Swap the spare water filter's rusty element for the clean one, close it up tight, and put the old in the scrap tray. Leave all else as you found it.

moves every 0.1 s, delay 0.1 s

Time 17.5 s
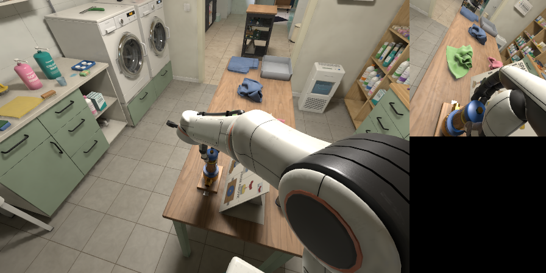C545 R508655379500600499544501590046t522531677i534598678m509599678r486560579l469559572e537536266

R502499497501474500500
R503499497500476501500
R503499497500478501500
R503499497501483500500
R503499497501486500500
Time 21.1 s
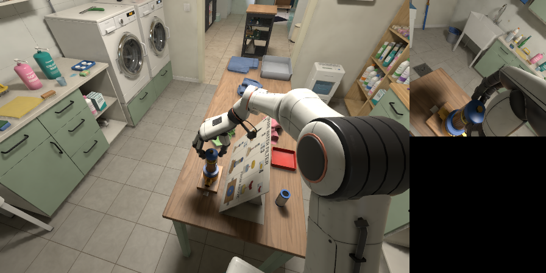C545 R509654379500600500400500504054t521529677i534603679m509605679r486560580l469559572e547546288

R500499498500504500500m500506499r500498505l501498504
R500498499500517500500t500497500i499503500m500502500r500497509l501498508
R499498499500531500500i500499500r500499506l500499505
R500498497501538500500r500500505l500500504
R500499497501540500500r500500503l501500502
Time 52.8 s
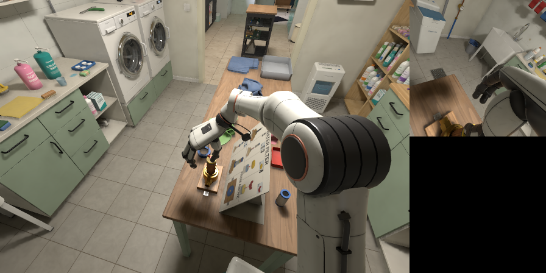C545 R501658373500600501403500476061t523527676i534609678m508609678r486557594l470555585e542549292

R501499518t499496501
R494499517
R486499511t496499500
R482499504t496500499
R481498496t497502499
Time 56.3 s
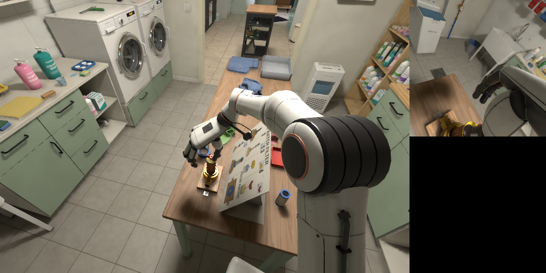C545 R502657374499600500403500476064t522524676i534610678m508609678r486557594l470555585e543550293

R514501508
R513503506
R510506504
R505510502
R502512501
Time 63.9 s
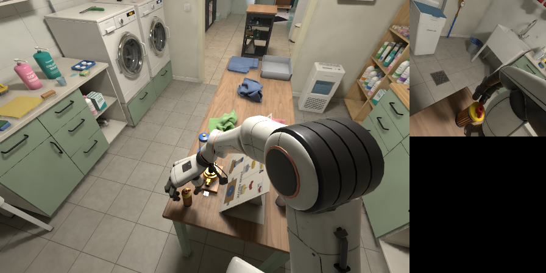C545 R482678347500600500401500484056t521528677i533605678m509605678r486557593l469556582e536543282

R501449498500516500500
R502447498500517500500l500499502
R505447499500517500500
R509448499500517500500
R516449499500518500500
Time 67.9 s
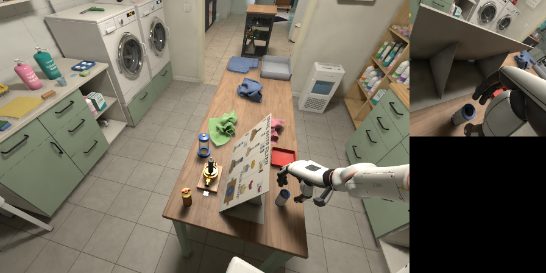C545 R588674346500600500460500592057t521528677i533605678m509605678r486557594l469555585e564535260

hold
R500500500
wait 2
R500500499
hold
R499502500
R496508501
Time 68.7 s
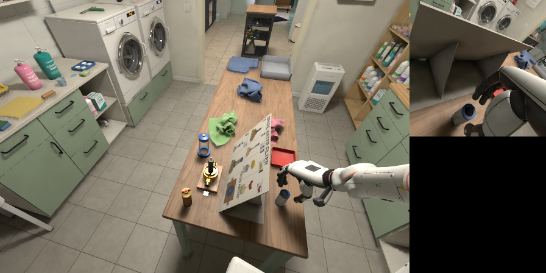C545 R587674346500600500460500592057t521528677i533605678m509605678r486557594l469555585e564535260

R494514501
R495518501
R498517500
R500514499
R500510499
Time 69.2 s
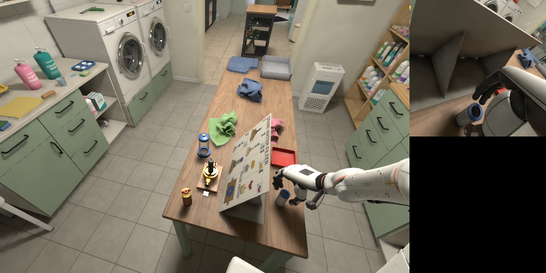C545 R586683347500600499460500591057t521528677i533605678m509605678r486557594l469555585e567537266

R500505499
hold
hold
Rt500504500i500496500m500496500
Rt500505500i500494500m500495500
Rm500495500
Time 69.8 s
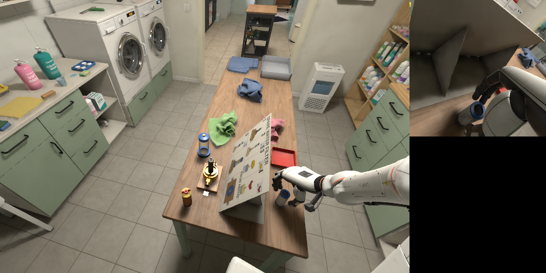C545 R586684347500600500460500592053t521529677i533603678m509603678r486557594l469555585e568538267

R500499499t500504500i500494500m500495500
Rt500504500i500494500m500495500
Ri500494500m500495500
Rt500504500i500494500m500495500
Rt500504500i500494500m500495500
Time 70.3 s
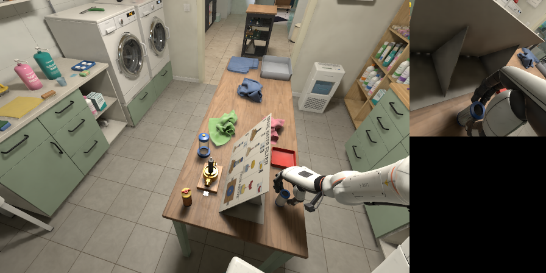C545 R586684347500600500460500592038t521535677i533594678m509595678r486557594l469555585e568538267

Rt500504500i500494500m500495500
Rt500499500i500499500m500495500
Rt500506499i500496499m500497499l501500499
Rt501516496i499492497m500494497r500501496l501501497
Rt502523494i499490497m500492496r500500496l501501496
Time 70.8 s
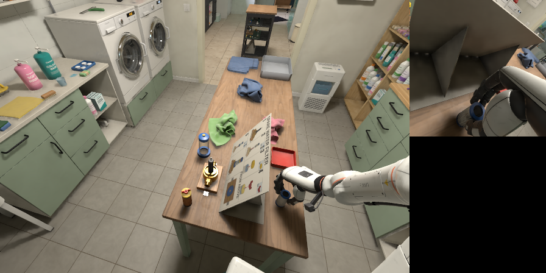C545 R586684347500600500460500592032t521536677i534590678m509591678r486557593l470555584e568538267

Rt502519495i499492497m499493497r500500496l501501496
R500496499t502519496i499491498m499492497r500500496l501501496
R500487499m499491497r500500496
R500475499t502519495i498490497r500501496l500501497
R500464499t502521494i498489496m500490496r500501496l500501497
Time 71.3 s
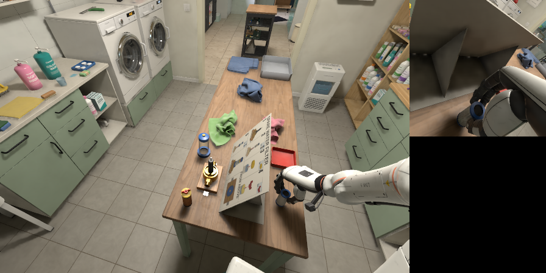C545 R586681346500600500460500592030t521539677i534589678m509591678r486557587l470557578e565536263

R500456499t503523494i498488496m500489496r499501496l500501497
R500451499t503525493i498487496m500488495r499501496l500501497
R499448499r499501497l500501497
R498447499
R497446500r500502498
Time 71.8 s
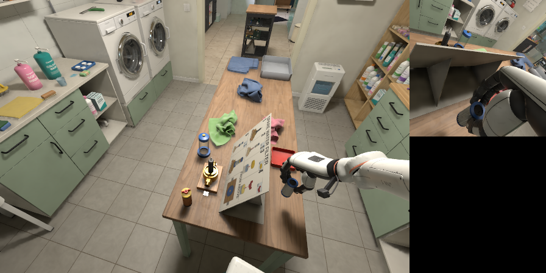C545 R585656347500600501460499592029t521539676i534589678m509591678r486559581l469559573e554532247

R496447501
R494447502
R491448504499497500500
R487450505499493501500
R483453506499488501500
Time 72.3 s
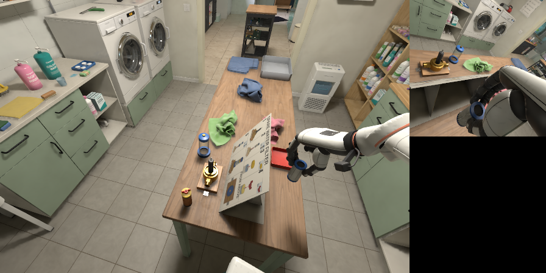C545 R583630348501600501458500591029t521539676i534589678m509591678r486560580l469559573e548531238

R479457508499484501500
R473462511499482501500
R468469514500481501500
R462478516500481501500
R458486517499481501500
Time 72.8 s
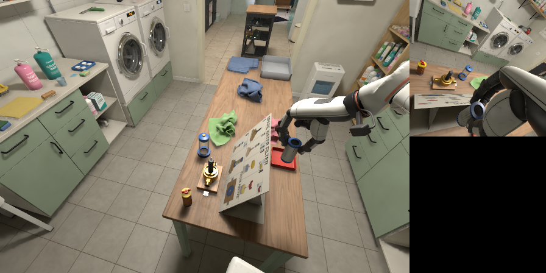C545 R568607354501600501432500573029t521539676i534589678m509591678r486560580l469559573e549531241

R456497518499482501500
R455505518500482501500
R456511517500482502500
R456514517501481502500
R457516518501481501500
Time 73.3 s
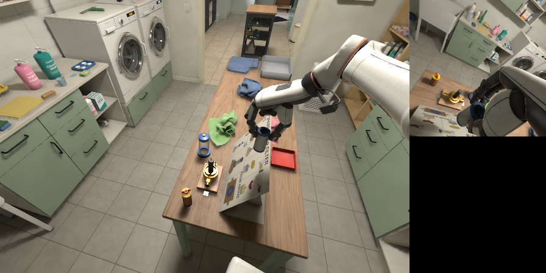C545 R544608364501600499411501546029t521539676i534589678m509591678r486560580l469559573e552533255

R457516517501482501500
R457516517500482502500
R458517516500482502500
R460521516501482501500
R464525514501482501500t504525493r499501499
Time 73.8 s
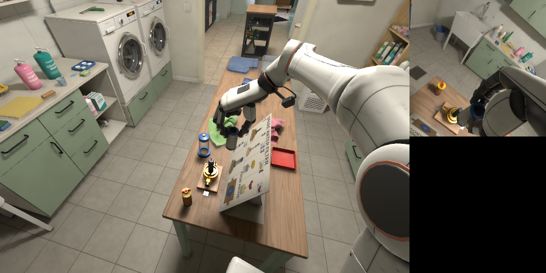C545 R522618373501600499401501513029t521539676i534589678m509591678r486560580l469559573e550538274

R470530511501483502500
R479532508501485502500
R488530504501487501500
R493527502501489501500
R497521500500492501500
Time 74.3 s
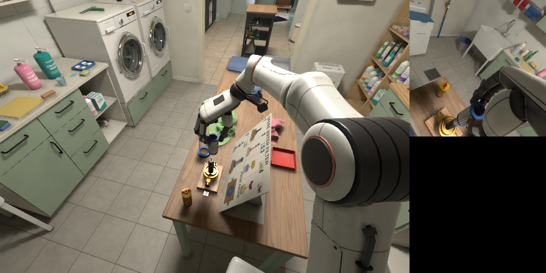C545 R509634379501600500401500483029t522539676i534589678m509590678r485561579l469559573e546547289

R499515499500494500500
R500507499
hold
hold
hold
hold
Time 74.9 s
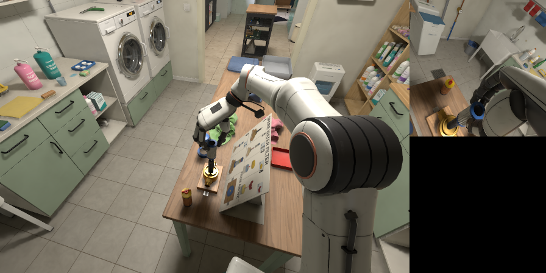C545 R508640379500600500403500476029t522539676i534589678m509590678r485561579l469559573e546549292

hold
R501498498
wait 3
R499506498
R498513498500500499500
R499520498
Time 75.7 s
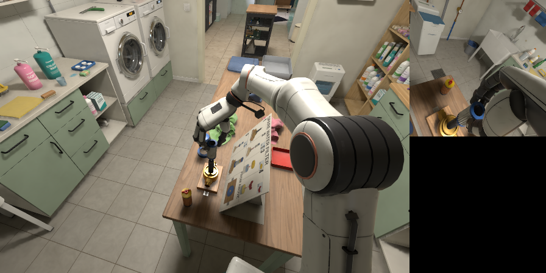C545 R508642379500600500403500476029t522539676i534589678m509590678r485561579l469559573e545549292

R500523499
R501525498500500500500
R501525498
R500525499
R500525499
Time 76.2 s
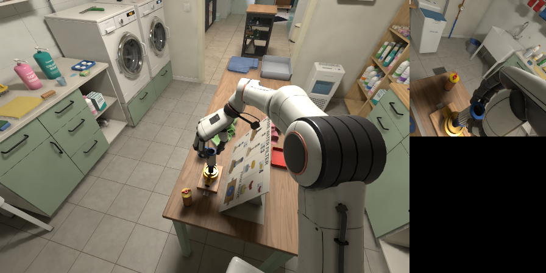C545 R508655379502600499403501476029t522539676i534589678m509590678r485561579l469559573e545552296

R500525498
R500522498
R500518499
R500513499
R501507498m499489496
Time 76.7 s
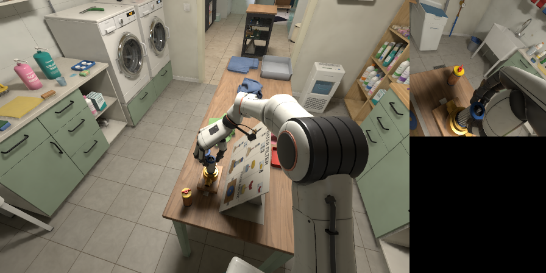C545 R508667379502600499403501476029t522539677i534589678m509590678r485561579l469559573e545555300

hold
hold
hold
R500499499
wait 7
Rt502518495i498490497m500493497
Rt501505499i499497499m500498499r501500500l499500500
Rt500499500i500501500m500501500
Rt500499500i500502500m500501500
Rt500499500i500502500m500502500
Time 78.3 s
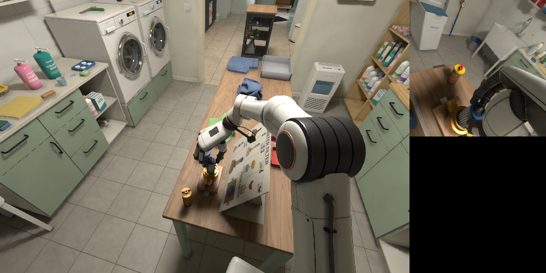C545 R508668379501600500403501476034t522536677i534591678m509592678r486561579l468559572e545556300

Rt500498500i500502500m500503500r499500500l501500500
Rt500494500i500508500m500507500r499499502l501500502
Rt500489500i500513500m500512500r499499505l502496504
Rt500492500r500498505l502497507
Rt500497500r500498509l501499504
Rr500500506l501500503
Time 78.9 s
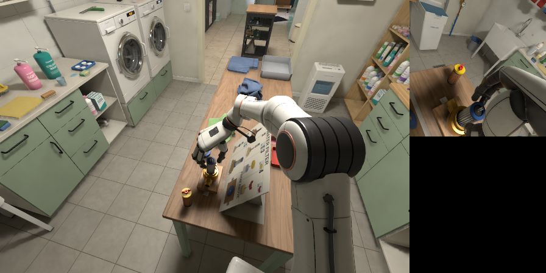C545 R508668379501600500403501476056t522527677i534604678m509604678r486559585l469556578e545556300

Rr500501505l500500502
R501496499r500500503l500500502
R501488498r500498504l500500502
R500477498r500499502l501500502
R500466497r500499502l501500502
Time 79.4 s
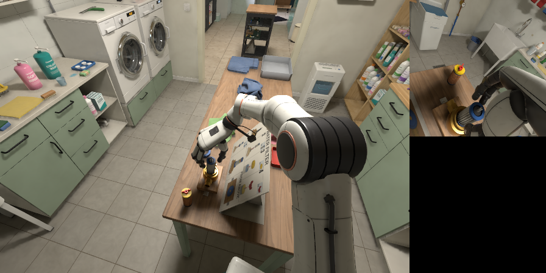C545 R508665379501600500403501476056t522528677i534605678m509605678r486557593l469556581e545554298

R497462494l501500502
R486473482l501500502
R476488469
R470498462500500501500
R470502462
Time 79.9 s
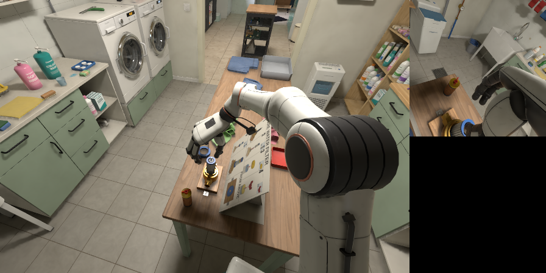C545 R500653370501600500403501476056t522528677i534605678m509605678r486557594l470556584e542545286

R472506463
R472509463
R476513469
R480518474
R487521482
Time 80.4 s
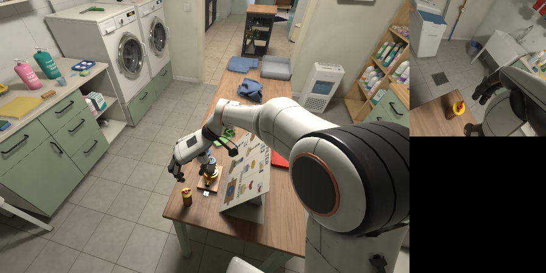C545 R486658352501600500403501477056t522528677i534605678m509605678r486557594l470556584e538541278

R492521488
R497519494
R499514497
R500507499
R501502499
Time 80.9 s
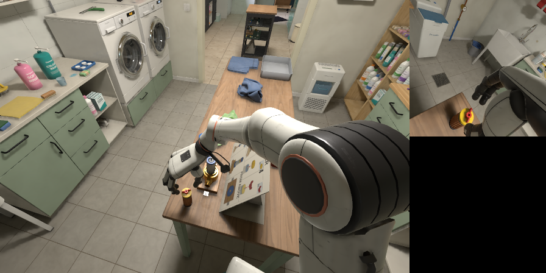C545 R482668347501600500403501477056t522528677i534605678m509605678r486557594l470556584e537542280

hold
R501499499
R500501499
R500508499
R501516499
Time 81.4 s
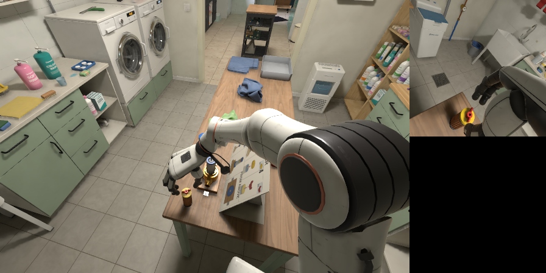C545 R482669347500600500403500477056t522528677i534605678m509605678r486557594l470556584e536543281

R501519500
R501518500
R501514499
R501511499
R501505499
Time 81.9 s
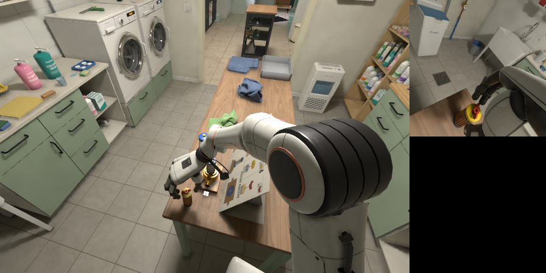C545 R482678347501600500403500476056t522528677i534605678m509605678r486557594l470556584e535545285

hold
hold
R500499499t500504500i500497500m500497500
Rt500505500i500495500m500496500
Rt500505500m500496500
